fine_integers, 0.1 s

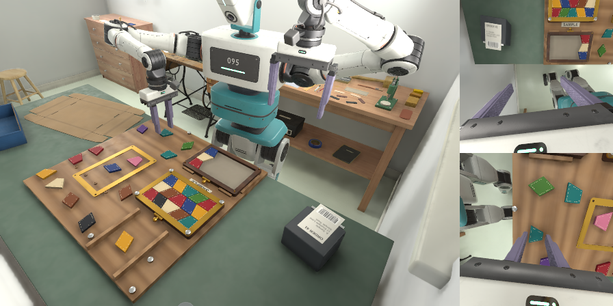R 356 -179 46, 0 0 -100, 98 -21 0, 47. L 330 300 261, 0 0 -100, 0 -100 0, 128. Base. Camera 988 476 602, -69 -39 -61, -51 86 2
35574,-17923,4597,24387,19796,-47,4717,32996,29995,26076,31405,25,-2,12800,0,0,0

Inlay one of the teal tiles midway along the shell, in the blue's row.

35574,-17924,4097,24473,19689,-47,4417,32999,29993,26077,31406,23,-1,12800,-13,-1,0
